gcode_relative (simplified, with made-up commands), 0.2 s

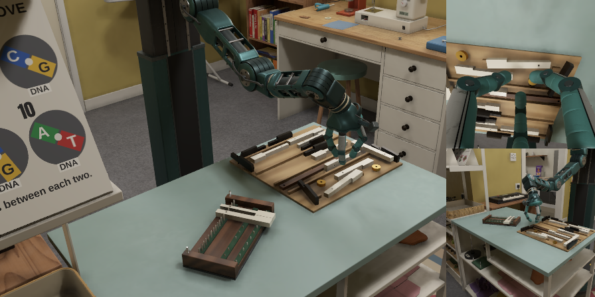R 674 33 120, 0 6 -100, -45 -89 -6, 32, tips 0 -24 152, 21 12 153, -21 12 152. Base. Camera 1479 -985 836, -71 53 -47, 62 78 -6

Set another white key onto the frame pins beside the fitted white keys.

G91 G1 X0.0 Y0.1 Z-17.6 A0.0 B0.0 C0.0 S32.1
